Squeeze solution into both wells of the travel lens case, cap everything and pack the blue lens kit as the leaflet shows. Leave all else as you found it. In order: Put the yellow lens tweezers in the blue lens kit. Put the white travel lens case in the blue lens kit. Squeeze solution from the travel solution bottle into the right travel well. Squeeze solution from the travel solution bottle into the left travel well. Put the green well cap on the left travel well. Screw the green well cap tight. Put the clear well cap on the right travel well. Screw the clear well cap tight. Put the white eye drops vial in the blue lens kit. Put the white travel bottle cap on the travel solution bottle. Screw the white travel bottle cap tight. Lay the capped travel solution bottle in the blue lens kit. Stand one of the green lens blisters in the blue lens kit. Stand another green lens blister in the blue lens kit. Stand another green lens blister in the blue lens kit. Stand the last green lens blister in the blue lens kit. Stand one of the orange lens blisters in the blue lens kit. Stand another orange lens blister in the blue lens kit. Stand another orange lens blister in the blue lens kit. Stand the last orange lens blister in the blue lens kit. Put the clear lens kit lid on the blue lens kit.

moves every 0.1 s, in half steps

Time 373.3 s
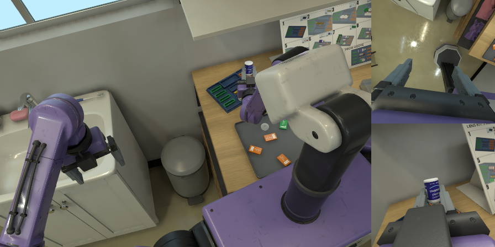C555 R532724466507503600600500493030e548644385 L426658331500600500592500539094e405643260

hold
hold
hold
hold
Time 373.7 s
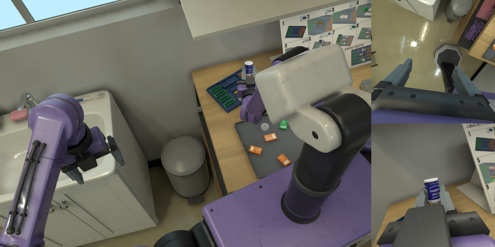C555 R532724466507503600600500493030e548644385 L426658331500600500592500539094e405643260

hold
hold
hold
hold
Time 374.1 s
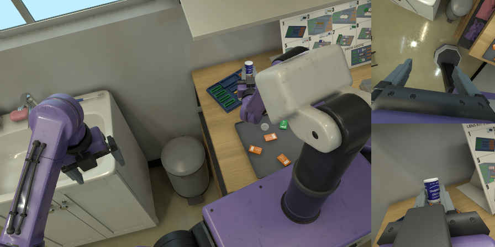C555 R532724466507503600600500493030e548644385 L426658331500600500592500539094e405643260

hold
hold
hold
hold
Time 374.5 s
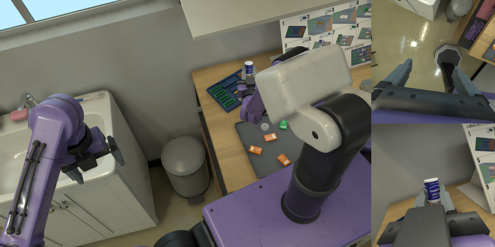C555 R532724466507503600600500493030e548644385 L426658331500600500592500539094e405643260

hold
hold
hold
hold
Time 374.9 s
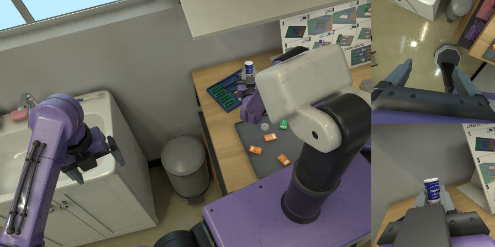C555 R532724466507503600600500493030e548644385 L426658331500600500592500539094e405643260

hold
hold
hold
hold
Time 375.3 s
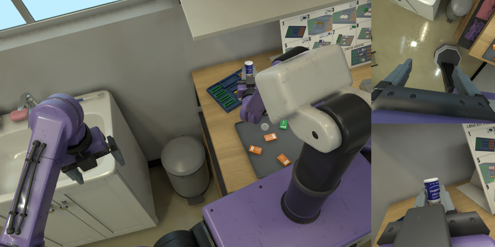C555 R532724466507503600600500493030e548644385 L426658331500600500592500539094e405643260

hold
hold
hold
hold
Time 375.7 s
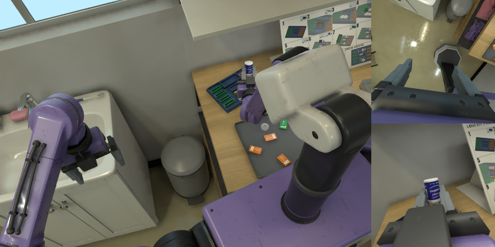C555 R532724466507503600600500493030e548644385 L426658331500600500592500539094e405643260

hold
hold
hold
hold
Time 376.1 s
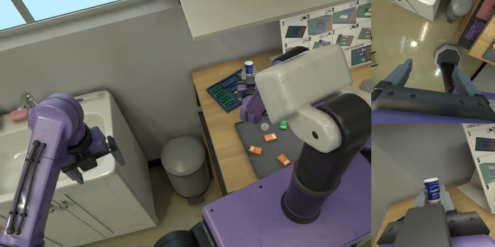C555 R532724466507503600600500493030e548644385 L426658331500600500592500539094e405643260

hold
hold
hold
hold
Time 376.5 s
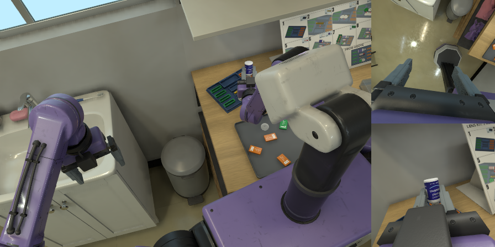C555 R532724466507503600600500493030e548644385 L426658331500600500592500539094e405643260

hold
hold
hold
hold
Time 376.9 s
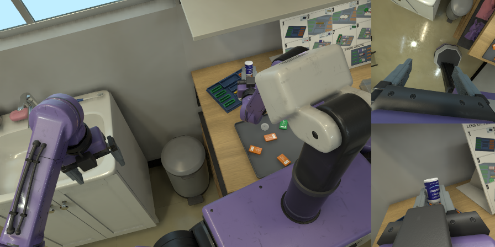C555 R532724466507503600600500493030e548644385 L426658331500600500592500539094e405643260

hold
hold
hold
hold
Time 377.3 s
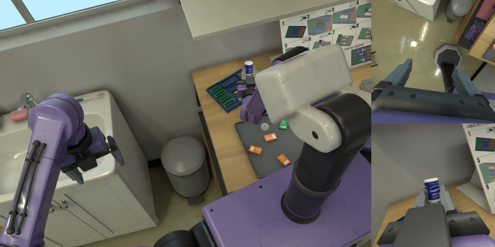C555 R532724466507503600600500493030e548644385 L426658331500600500592500539094e405643260

hold
hold
hold
hold
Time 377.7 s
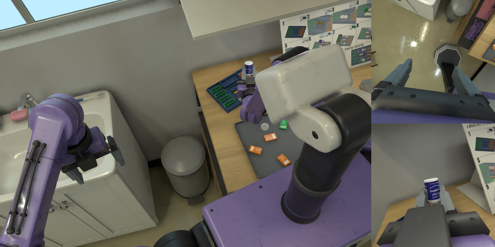C555 R532724466507503600600500493030e548644385 L426658331500600500592500539094e405643260

hold
hold
hold
hold
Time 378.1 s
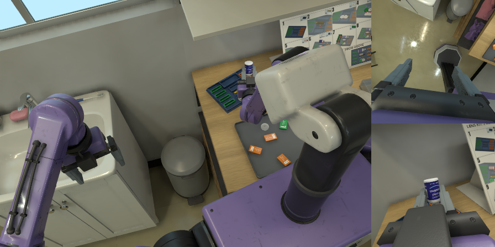C555 R532724466507503600600500493030e548644385 L426658331500600500592500539094e405643260

hold
hold
hold
hold
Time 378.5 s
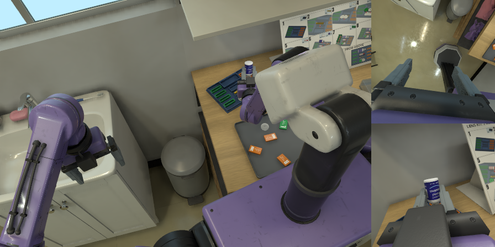C555 R532724466507503600600500493030e548644385 L426658331500600500592500539094e405643260

hold
hold
hold
hold
